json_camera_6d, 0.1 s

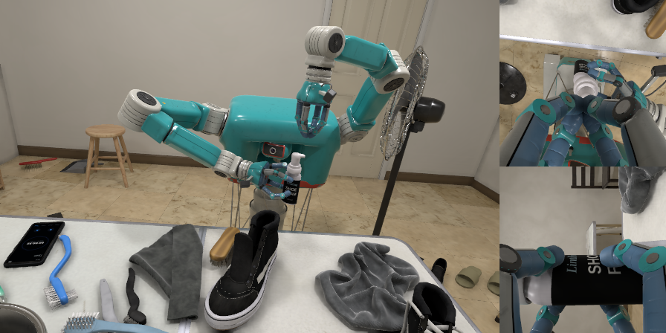R 117 50 870, 91 27 -33, 19 42 88, 42, tips 0 -29 121, 28 0 121, 0 27 121, -26 0 121. L 148 -86 771, -11 93 36, -59 23 -77, 2, tips 0 8 123, 7 0 123, 0 -7 123, -7 0 124. Camera 512, 9 -92 -38
{"right": {"position": [0.117, 0.050, 0.870], "rotation": [-0.375, 0.866, -0.332, 0.195, 0.423, 0.885], "gripper": 0.042, "thumb": [0.000, -0.029, 0.121], "index": [0.028, 0.000, 0.121], "middle": [0.000, 0.027, 0.121], "ring": [-0.026, 0.000, 0.121]}, "left": {"position": [0.148, -0.086, 0.771], "rotation": [0.801, 0.296, -0.521, -0.589, 0.235, -0.773], "gripper": 0.002, "thumb": [0.000, 0.008, 0.123], "index": [0.007, 0.000, 0.123], "middle": [0.000, -0.007, 0.123], "ring": [-0.007, 0.000, 0.124]}}

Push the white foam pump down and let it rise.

{"right": {"position": [0.117, 0.049, 0.870], "rotation": [-0.375, 0.866, -0.332, 0.195, 0.423, 0.885], "gripper": 0.027, "thumb": [0.000, -0.021, 0.118], "index": [0.011, -0.004, 0.114], "middle": [0.004, 0.015, 0.117], "ring": [-0.016, -0.004, 0.117]}, "left": {"position": [0.145, -0.081, 0.779], "rotation": [0.801, 0.295, -0.521, -0.590, 0.235, -0.773], "gripper": 0.000, "thumb": [0.000, 0.003, 0.120], "index": [0.001, 0.000, 0.120], "middle": [0.000, -0.001, 0.120], "ring": [-0.002, 0.000, 0.121]}}
